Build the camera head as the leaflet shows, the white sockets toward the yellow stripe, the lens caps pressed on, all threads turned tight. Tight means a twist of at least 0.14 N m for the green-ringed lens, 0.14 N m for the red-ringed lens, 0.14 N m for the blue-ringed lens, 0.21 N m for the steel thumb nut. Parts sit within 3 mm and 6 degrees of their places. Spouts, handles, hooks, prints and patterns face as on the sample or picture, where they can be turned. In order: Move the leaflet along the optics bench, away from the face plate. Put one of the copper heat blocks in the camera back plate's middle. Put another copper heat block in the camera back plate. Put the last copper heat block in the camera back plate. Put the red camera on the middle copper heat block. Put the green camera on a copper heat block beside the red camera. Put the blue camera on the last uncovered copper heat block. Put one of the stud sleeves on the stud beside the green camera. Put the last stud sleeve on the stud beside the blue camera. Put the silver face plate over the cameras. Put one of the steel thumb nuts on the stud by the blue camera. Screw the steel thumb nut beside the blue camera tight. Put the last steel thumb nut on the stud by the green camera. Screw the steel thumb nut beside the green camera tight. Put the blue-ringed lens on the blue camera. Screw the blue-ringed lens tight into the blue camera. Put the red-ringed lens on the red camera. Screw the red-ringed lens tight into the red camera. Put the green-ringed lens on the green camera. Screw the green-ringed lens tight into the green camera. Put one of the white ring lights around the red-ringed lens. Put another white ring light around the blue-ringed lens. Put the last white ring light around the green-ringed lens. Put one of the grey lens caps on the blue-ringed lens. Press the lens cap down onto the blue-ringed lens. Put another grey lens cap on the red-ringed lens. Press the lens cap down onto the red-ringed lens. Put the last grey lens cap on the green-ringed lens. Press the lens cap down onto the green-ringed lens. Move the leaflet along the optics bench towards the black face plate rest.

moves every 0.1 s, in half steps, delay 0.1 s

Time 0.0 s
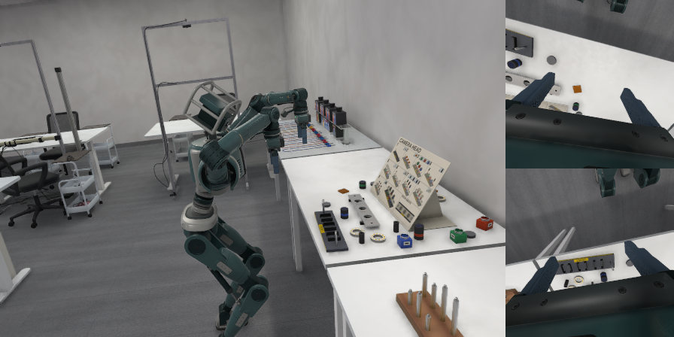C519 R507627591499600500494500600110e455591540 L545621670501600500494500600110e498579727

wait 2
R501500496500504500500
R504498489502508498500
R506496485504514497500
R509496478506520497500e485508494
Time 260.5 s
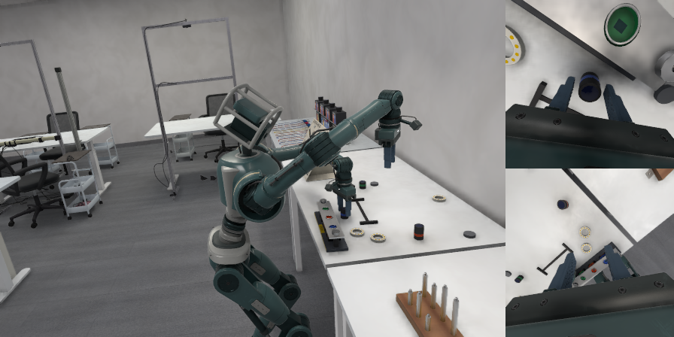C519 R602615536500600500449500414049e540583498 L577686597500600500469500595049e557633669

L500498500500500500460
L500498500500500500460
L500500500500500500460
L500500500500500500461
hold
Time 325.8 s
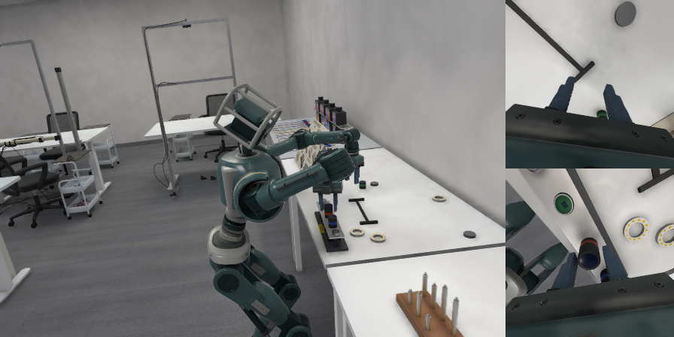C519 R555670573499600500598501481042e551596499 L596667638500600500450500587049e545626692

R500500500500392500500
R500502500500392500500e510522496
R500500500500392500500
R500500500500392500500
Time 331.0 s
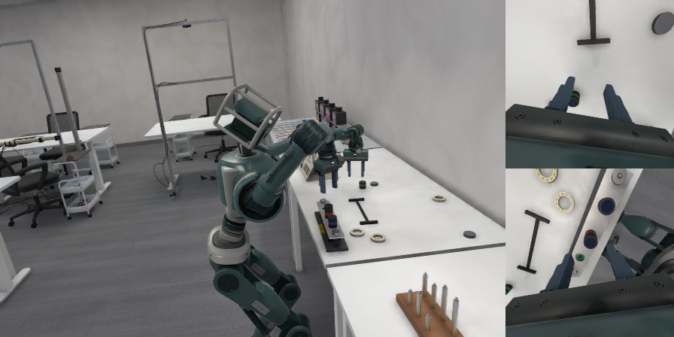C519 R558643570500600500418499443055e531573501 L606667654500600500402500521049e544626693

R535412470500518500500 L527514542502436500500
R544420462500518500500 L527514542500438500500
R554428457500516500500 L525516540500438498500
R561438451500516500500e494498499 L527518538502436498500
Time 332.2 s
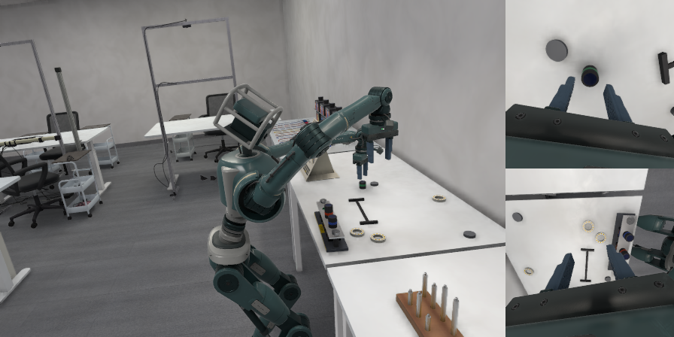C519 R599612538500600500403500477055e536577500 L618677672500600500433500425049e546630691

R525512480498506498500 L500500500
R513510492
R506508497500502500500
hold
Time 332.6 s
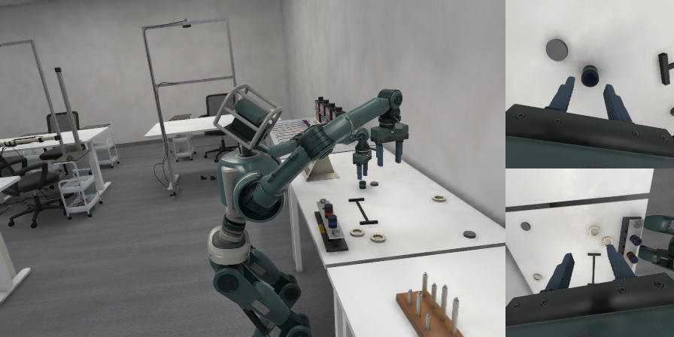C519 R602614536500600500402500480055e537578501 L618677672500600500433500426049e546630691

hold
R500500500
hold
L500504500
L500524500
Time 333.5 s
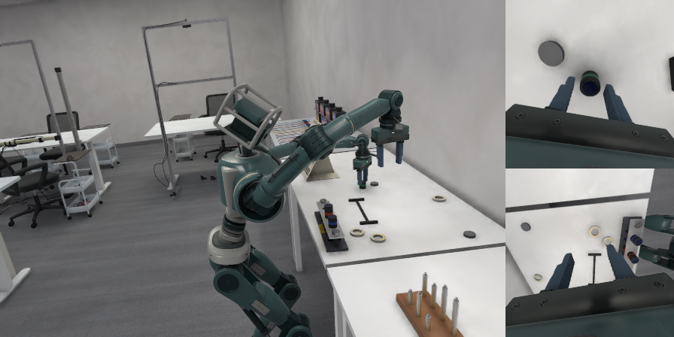C519 R602615536500600500402500480055e537579500 L618685672500600500433500426049e546633691

L500514498
hold
hold
L500500500500500500460
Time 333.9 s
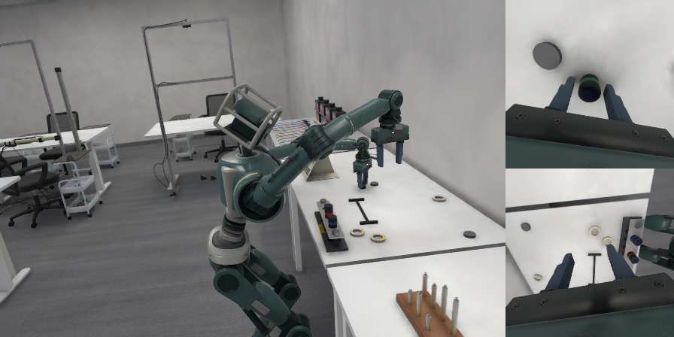C519 R602615536500600500402500480055e537579500 L618688672500600500433500426049e546635691

L500500500500500500460
L500500500500500500460
L500500500500500500464
hold
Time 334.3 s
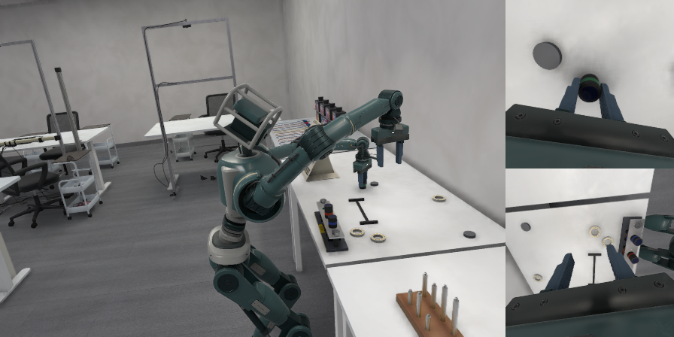C519 R602615536500600500402500480055e537579500 L618688672500600500433500426032e546635691

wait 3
L498472498498494500500
L495444493500488500500
L482426475500478498500
L464426453500470500500
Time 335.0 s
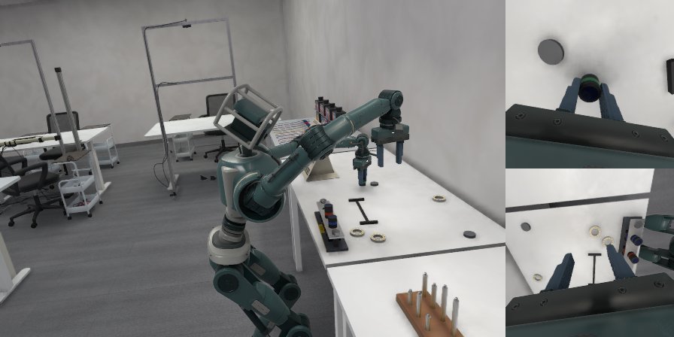C519 R602615536500600500402500480055e537579500 L617680670500600500438500421031e545630692

L451438439500468502500e490470512
L445452428500466502500e489476510
L440466423500466500500e493484507
L438476419498466500500
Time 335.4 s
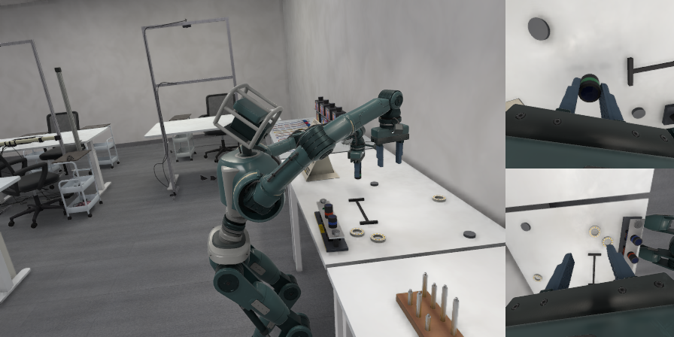C519 R602615536500600500402500480055e537578500 L606667656500600500460501408031e543625695

L437482417498466502500
L437486417500468502500
L437490417500468502500
L437494417498466500500
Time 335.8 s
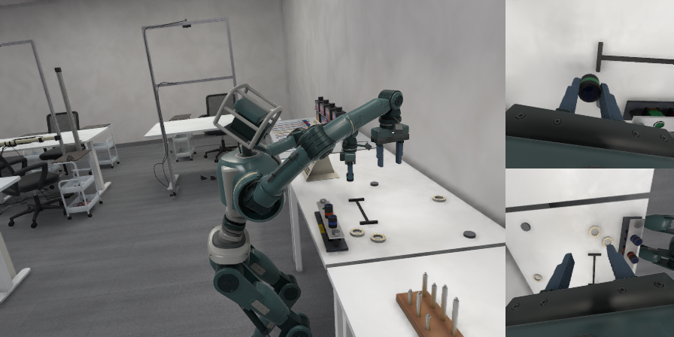C519 R602615536500600500402500480055e537578500 L594664640500600500481500402031e543624694

L437498415498466500500
L437500417500466502500
L437502417500466502500
L437504417500466500500
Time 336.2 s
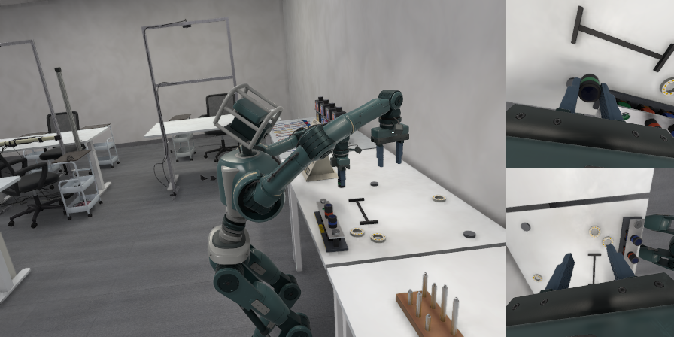C519 R602615536500600500402500480055e537578500 L578663620500600500510500400031e549622686

L438508419500466500500
L438510421500466500500e525488445
L443514426498470502500e522488448
L451516435498474502500
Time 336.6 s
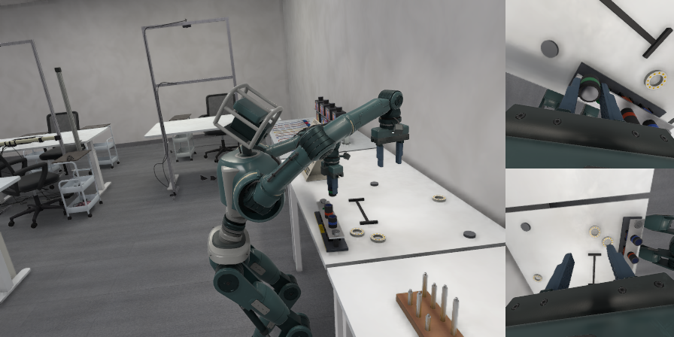C519 R602615536500600500402500480055e537579500 L564665602500600500534500406031e554620674

L466514453500480500500
L479512471500486500500
L489510486
L495508495500496500500
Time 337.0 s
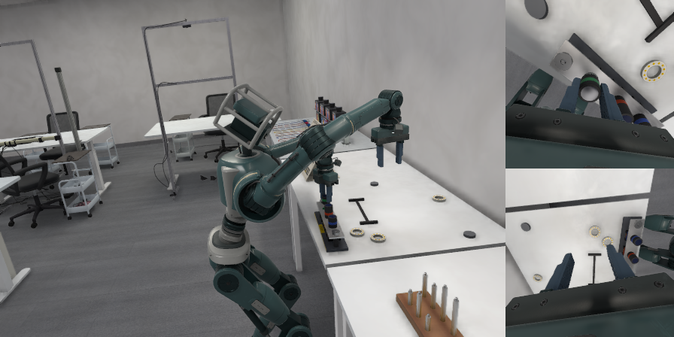C519 R602615536500600500402500480055e537579500 L557668593499600500546500411031e556620668

hold
hold
hold
L500510500
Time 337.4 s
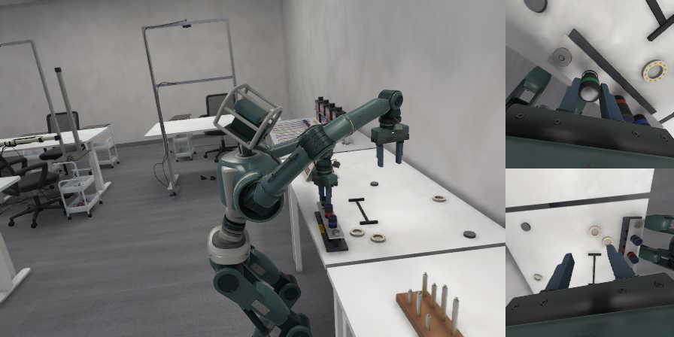C519 R602615536500600500402500480055e537579500 L557669592499600500548500412031e557620667

L500518500498500500500
L500518500
L500510500
L500504500
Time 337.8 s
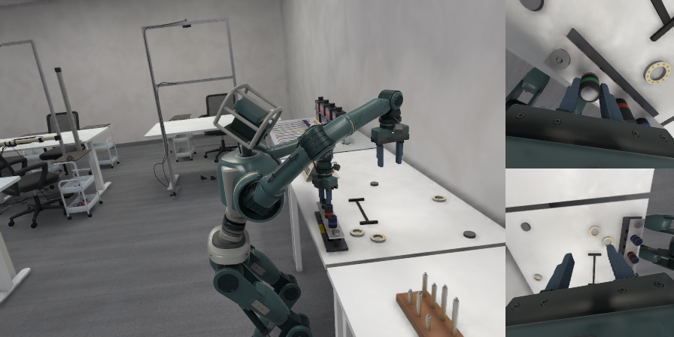C519 R602615536500600500402500480055e537579500 L557672592499600499548499412031e557622668

hold
hold
L500502500500542500506
L500502500500586500500
L500502498500600500500
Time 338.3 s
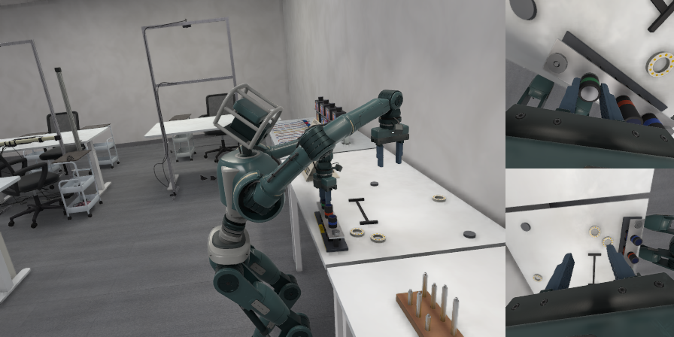C519 R602615536500600500402500480055e537579500 L557672592499600499527499404032e557622668

L500502498498600500500
L500502500498602500500
L500502500498602498500
L500502500498602500500
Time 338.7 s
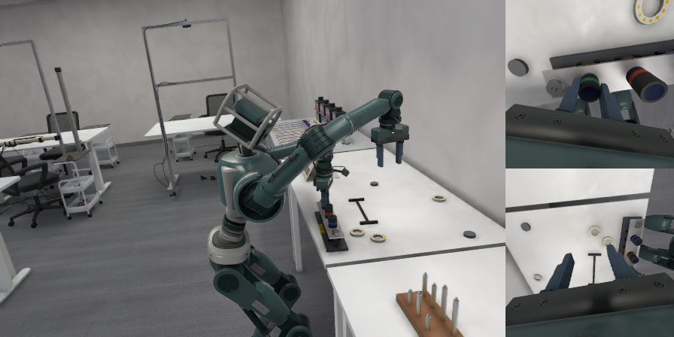C519 R602615536500600500402500480055e537579500 L557672592500600500453499412032e557625667

L500502500498602500500
L500502500498602500500
L500502500498602500500
L500502500498600500500
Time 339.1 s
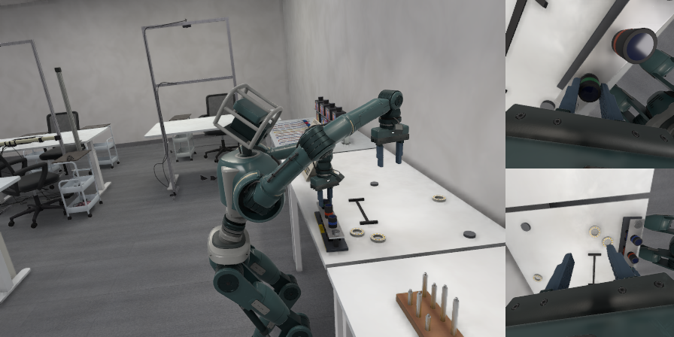C519 R602615536500600500402500480055e537579500 L557672592500600500405500470032e557627667

L500502500498600500500
L500502500498600500500
L500502500498600500500
L500502500498602500500
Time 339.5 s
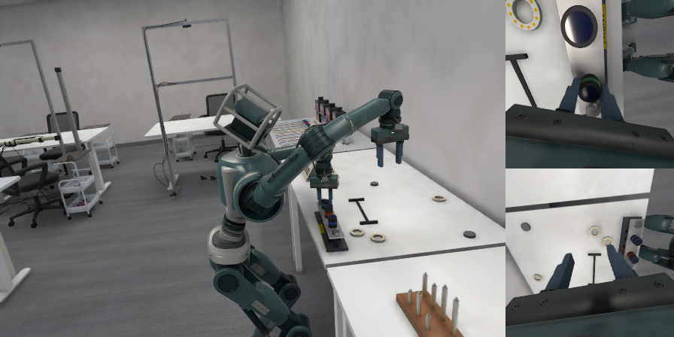C519 R602615536500600500402500480055e537579500 L557672592500600499410500544032e558629667

L500502500498602500500
L500502500498600500500
L500502500500600500500
L500502500500600500500
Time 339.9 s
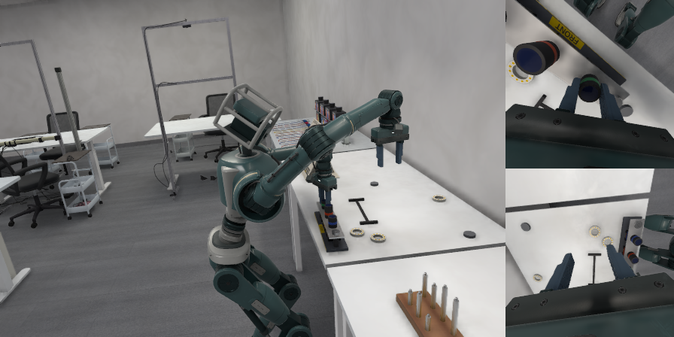C519 R602615536500600500402500480055e537579500 L556672592500600499466501594032e558631667

L500502500498600500500
L500502500498602500500
L502502500498602500500e498486502
L502502500498600500500e497474507
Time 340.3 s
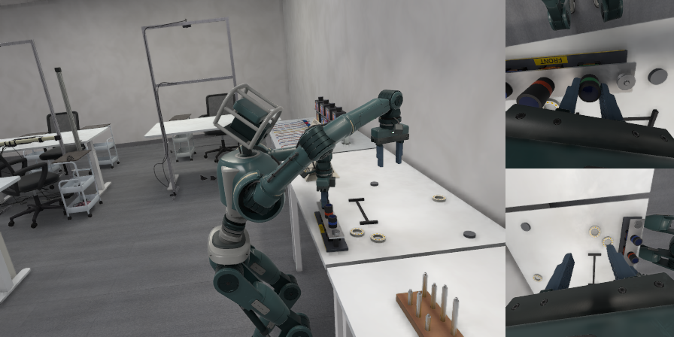C519 R602615536500600500402500480055e537578500 L557672592500600499550501586032e558630667

Re498498502 L500502500498600500500
L500502500498600500500
L500502498498594500500
L500502498500558500500
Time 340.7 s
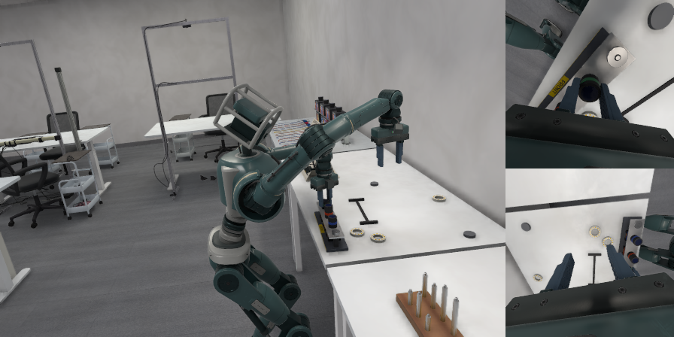C519 R602615536500600500402500480055e537578501 L557672592500600499595500530032e558629667

L500502498500520500500
hold
hold
L500500500500500500500
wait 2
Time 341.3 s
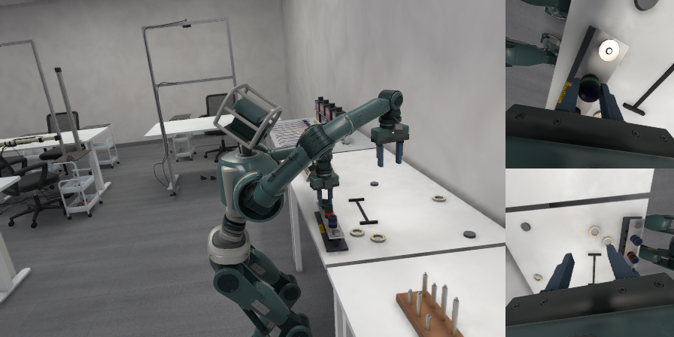C519 R602615536500600500402500480055e537578501 L557672592500600500598500521032e558629667

hold
L500502498498454502510
L500502498498408502500
L500502498500392500500
L500500500502390500500
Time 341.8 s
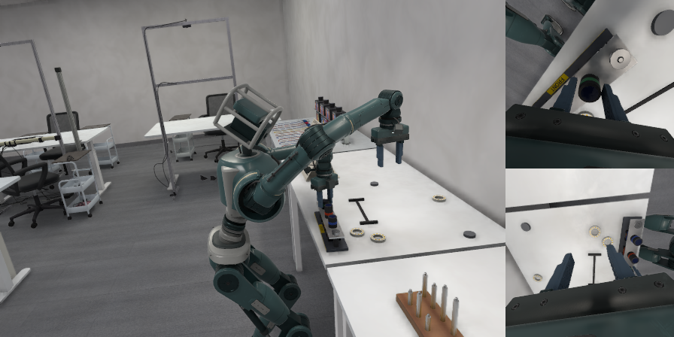C519 R602615536500600500402500480055e537578501 L557673592500600499579501561042e557629667

L500500500500392502500
L500500500500392502500
L500500500502392500500
L500500500502392500500
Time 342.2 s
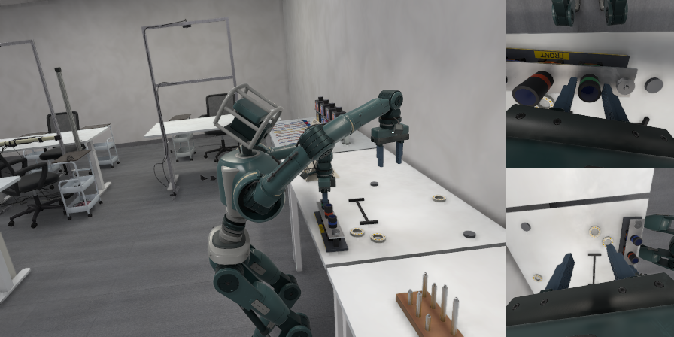C519 R602615536500600500402500480055e537578501 L557673592500600499498500600042e557627667

L500500500500392500500
L500500500500390500500e498488502
L500500500500390500500
L500500500500392500500
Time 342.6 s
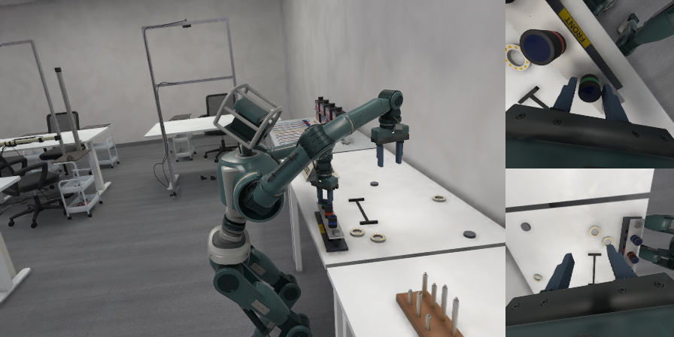C519 R602615536500600500402500480055e537578501 L557673592500600499425500566042e557625668

L500500500500392502500
L500500500502392502500
L500500500502392500500e498482500
L500500500500392500500
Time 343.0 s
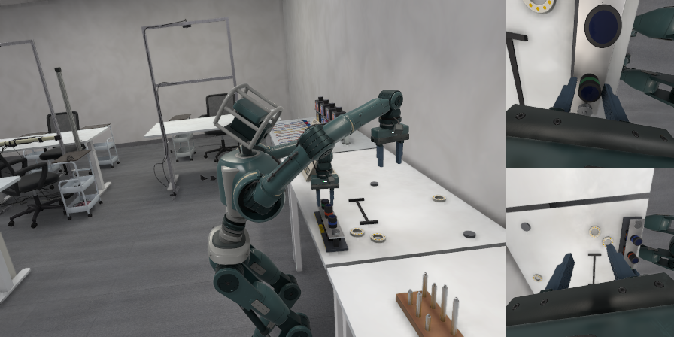C519 R602615536500600500402500480055e537578501 L557673592499600500400499500042e557624668

L500500500500392500500
L500500500502392502500
L500500500502392502500
L500500500500392500500
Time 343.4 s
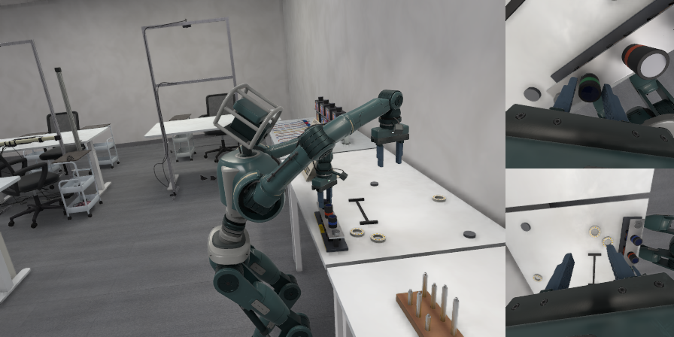C519 R602615536500600500402500480055e537578501 L557673592499600500432499426042e557620668

L500500500500392500500
L500500500502390500500
L500500500502390500500e496478501
L500500500500392500500
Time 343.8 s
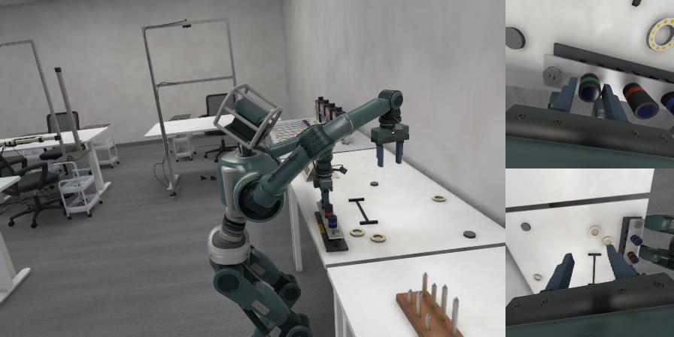C519 R602615536500600500402500480055e537578501 L557673592500600499520499402042e556616668

L500500500500392502500
L500500500502398502500
L500500500502426500500
L500498500500458500486
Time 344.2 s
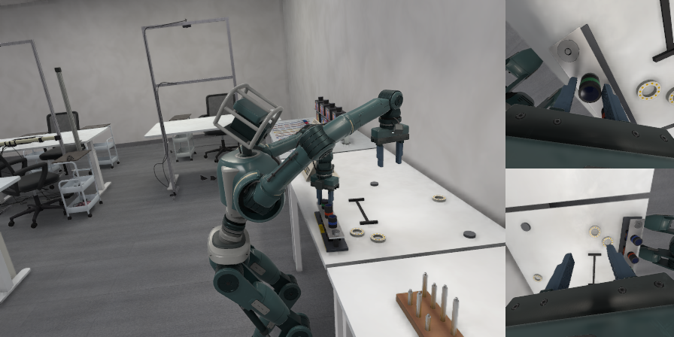C519 R602615536500600500402500480055e537578501 L557673592499600500576500435042e555614668

hold
L500500500500506500500
L500502500500546500500
L500502500500584500500
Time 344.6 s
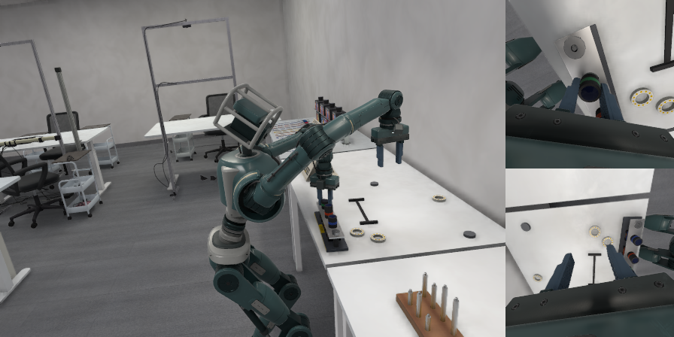C519 R602615536500600500402500480055e537578501 L557672592500600499579500439032e555613668

L500502500498600500500
L500502500498604500500
L500502500498602498500
L500502500498602498500
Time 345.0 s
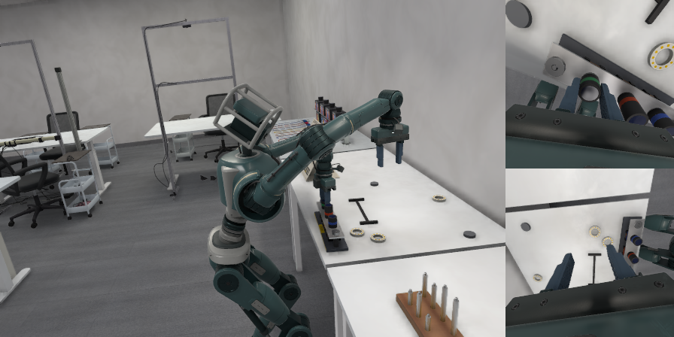C519 R602615536500600500402500480055e537578501 L557672592500600500507500400032e556617668

L500502500498604500500
L500502500498604500500e502510498
L500502500498602500500
L500502500498602500500
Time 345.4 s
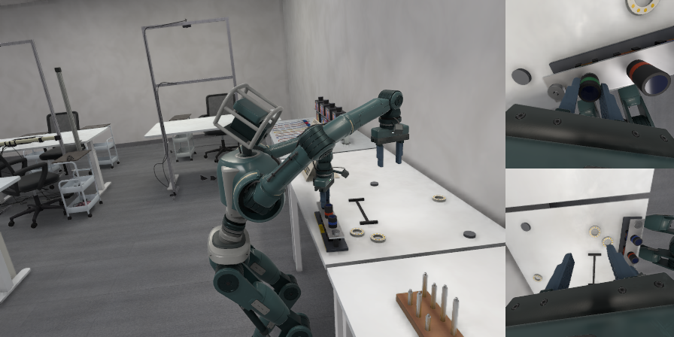C519 R602615536500600500402500480055e537578501 L557673592500600500434500425032e556620668

L500502500498604500500
L500502500498604500500
L500502500498602500500
L500502500498602500500
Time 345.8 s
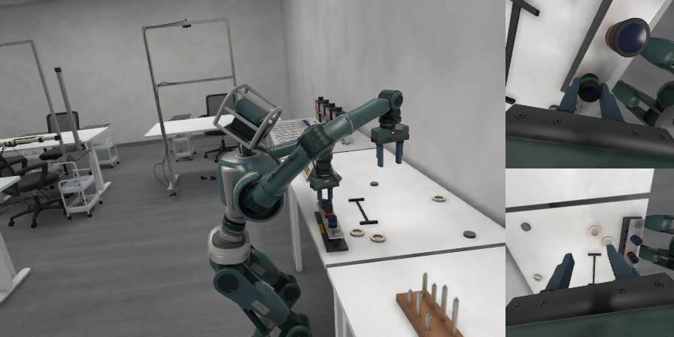C519 R602615536500600500402500480055e537578501 L557673592500600500400500494032e557623667

L500502500498602500500
L500502500498604502500
L500502500498604502500
L500502500498602500500e500506500
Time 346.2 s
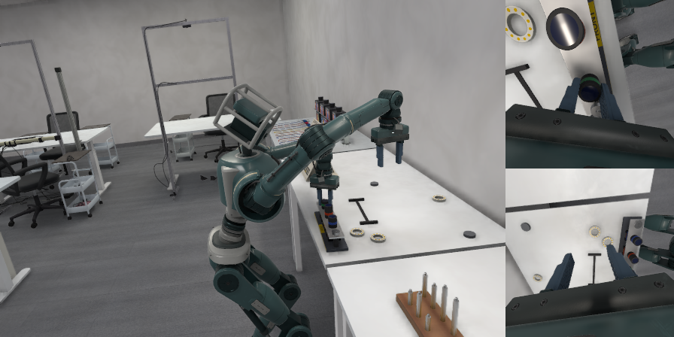C519 R602615536500600500402500480055e537578501 L557673592500600500419500559032e557625667

L500502500498602500500
L500502500498602500500
L500502500500604500500
L500502500500604500500
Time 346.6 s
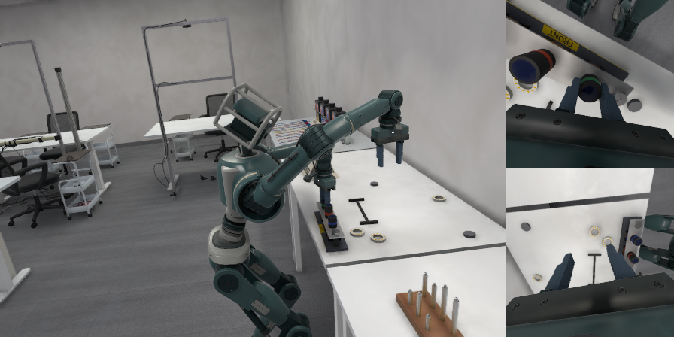C519 R602615536500600500402500480055e537578501 L557673592500600499494501600032e557627667

L500502500498602500500
L500502500498602500500
L500502498500604500500
L500502498500604500500
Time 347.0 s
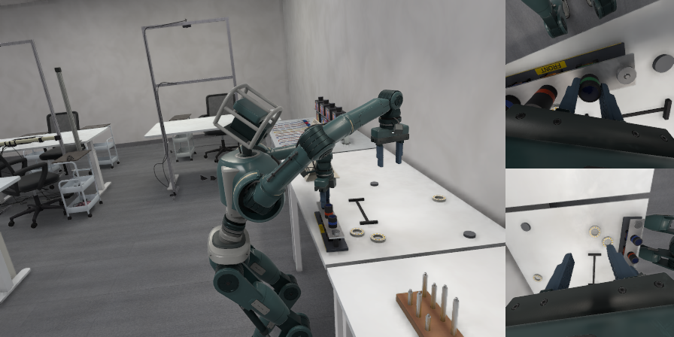C519 R602615536500600500402500480055e537578501 L557673592500600499558500581032e557629667

L500502500498602500500
L500502500498594500500
L500502498498560500500
hold
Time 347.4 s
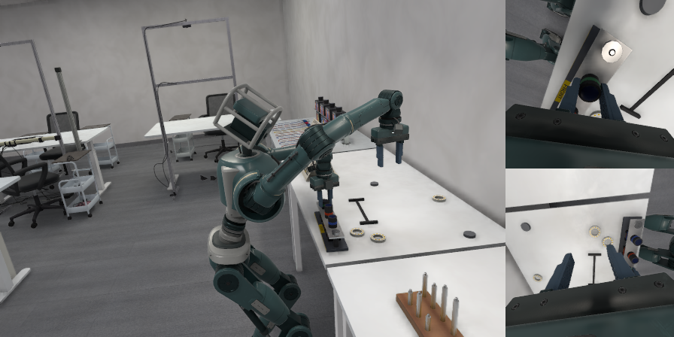C519 R602615536500600500402500480055e537578501 L557673592500600500597500523032e558630667

hold
hold
L500502500500454502510
L500502500500408502500e499488504
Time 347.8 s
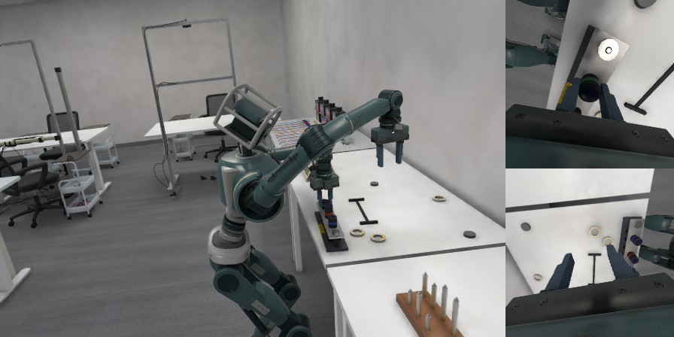C519 R602615536500600500402500480055e537578501 L557673592500600500597500523033e558630667

L500500498500392500500
L500498500500390500500
L500498500500392500500
L500500500500392500500
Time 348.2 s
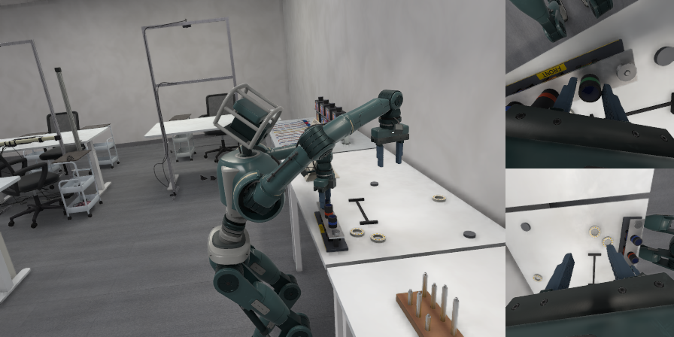C519 R602615536500600500402500480055e537578501 L557673592500600499541501591042e557628667

L500500500500392500500
L500500500500392502500
L500500500500392502500
L500500500502390500500
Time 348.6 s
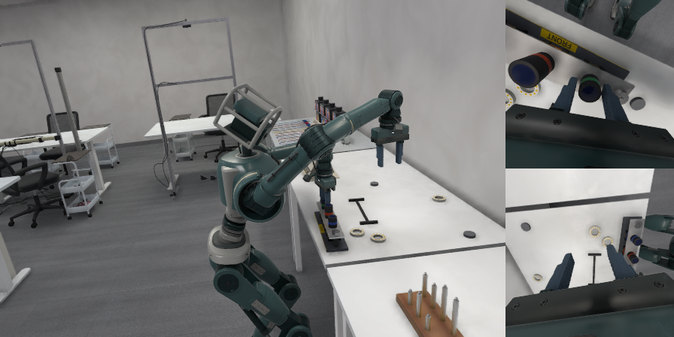C519 R602615536500600500402500480055e537578501 L557673592499600499470501595042e557627667

L500500500502390500500
L500500500500392500500
L500500500500392500500
L500500500500392500500e498484500
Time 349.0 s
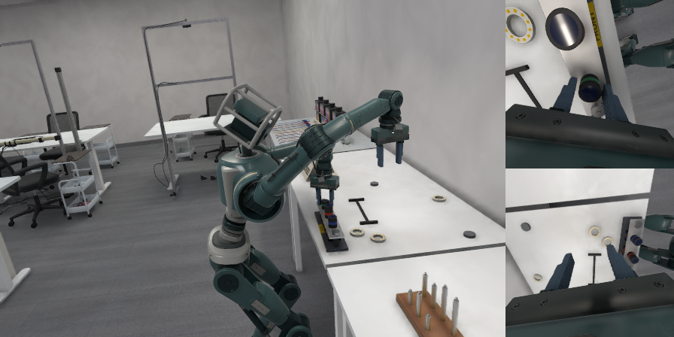C519 R602615536500600500402500480055e537578501 L557673592500600499405500532042e557625668

L500500500502392502500
L500500500502392502500
L500500500500392500500
L500500500500392500500
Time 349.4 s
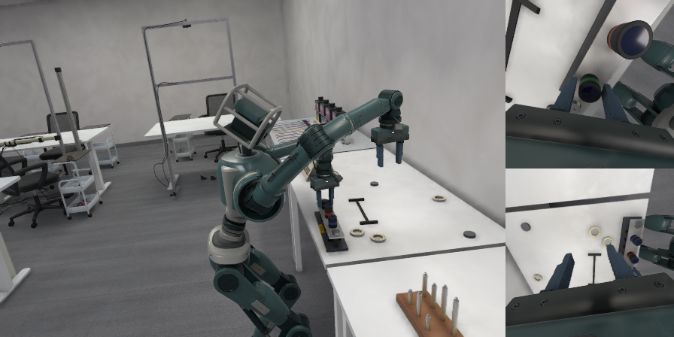C519 R602615536500600500402500480055e537578501 L557673592499600499408499462042e557622667

L500500500502392500500
L500500500502392500500
L500500500500392500500e496480501
L500500500500390500500
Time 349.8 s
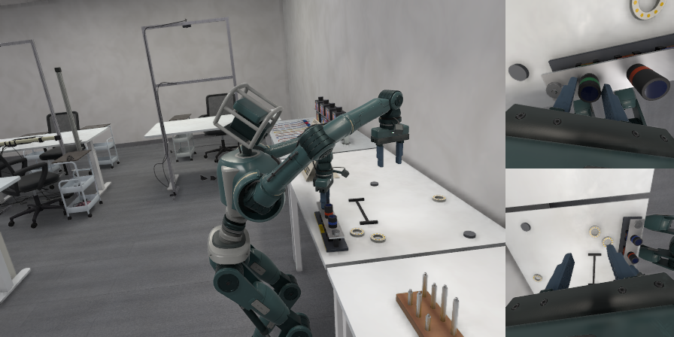C519 R602615536500600500402500480055e537578501 L557673592500600499476499403042e556618668

L500500500500390500500
L500500500502392502500
L500500500502392502500
L500500500500398500500
